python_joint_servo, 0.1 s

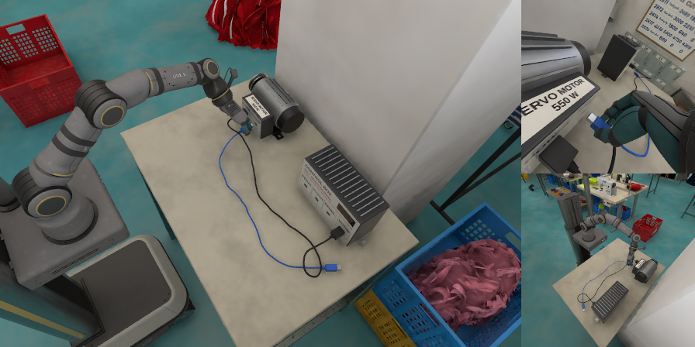R joints -5 46 8 67 -50 68 123, 626 -23 58, 26 -1 -97, 3 -100 2, 13, tips 14 26 104, 17 51 105, 3 51 104. Torso joints 494. Base. Camera 227 -634 925, 33 43 -84, 82 -57 3
arm.servo_j([-0.084, 0.800, 0.137, 1.178, -0.876, 1.190, 2.155])
arm.gripper.move(0.013)
arm.move_thumb(0.014, 0.026, 0.104)
arm.move_index(0.017, 0.051, 0.105)
arm.move_middle(0.003, 0.051, 0.104)
torso.move(0.494)
base.move(0.000, 0.000, 0.000)

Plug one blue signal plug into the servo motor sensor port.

arm.servo_j([-0.084, 0.846, 0.139, 1.099, -0.869, 1.213, 2.121])
arm.gripper.move(0.000)
arm.move_thumb(0.015, 0.037, 0.101)
arm.move_index(0.017, 0.042, 0.102)
arm.move_middle(0.003, 0.048, 0.103)
